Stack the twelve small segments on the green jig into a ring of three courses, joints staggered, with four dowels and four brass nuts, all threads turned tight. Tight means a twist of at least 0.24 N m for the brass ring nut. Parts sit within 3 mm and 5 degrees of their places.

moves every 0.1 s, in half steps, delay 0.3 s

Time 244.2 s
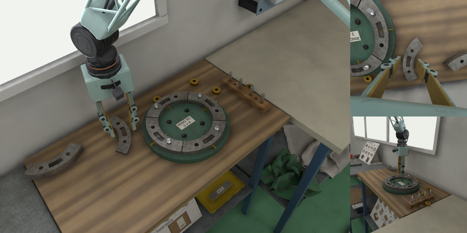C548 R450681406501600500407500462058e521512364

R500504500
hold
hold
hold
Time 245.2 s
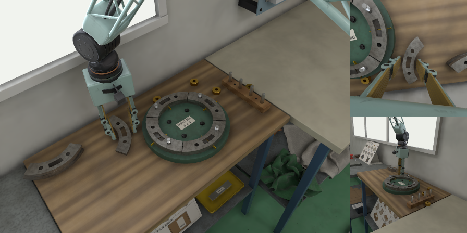C548 R450683406500600500407500462045e520513364

R500500500500500500490
R500500500500500500490
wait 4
R500488500
R501474502
R501446502
R503422501500498500500
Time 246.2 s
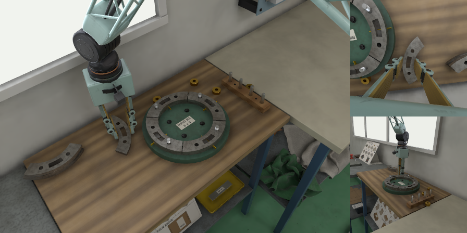C548 R450683406500600500407500462041e521513364

R515420508500490500500
R531436520500482500500
R557464535497470499500
R577482545497458499500
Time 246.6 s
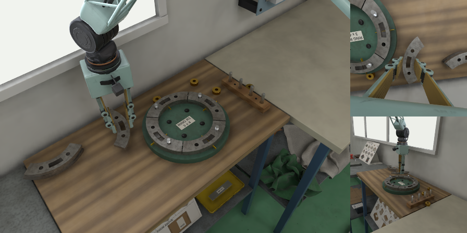C548 R451671406500600500408500461041e526504362

R592496555499448498500
R600498559499444498500
R604496560499444498500
R603496560501444497500
